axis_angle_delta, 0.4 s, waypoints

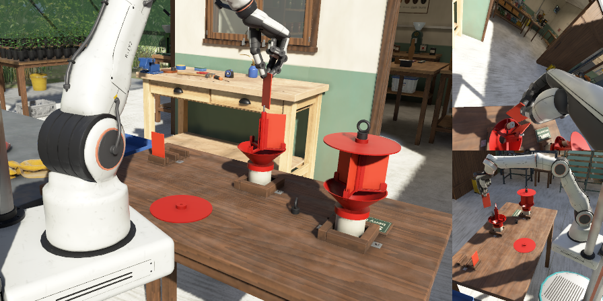R 745 254 1220, 5 -3 -100, 97 -25 5, 0, tips 22 56 177, 34 77 178, 9 74 178, -14 61 80, -31 59 72. Base. Camera -193 -709 1392, 60 74 -31, 78 -62 4

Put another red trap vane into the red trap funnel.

position: -3.8 -0.2 -1.0; rotation: -0.12 -0.10 0.99 4.2; thumb: 0.2 1.9 -0.7; index: -0.2 -0.7 -0.3; middle: -0.1 -1.1 -0.6; ring: 0.0 0.0 0.0; little: 0.1 0.0 0.0
base: 0.0 0.0 0.0
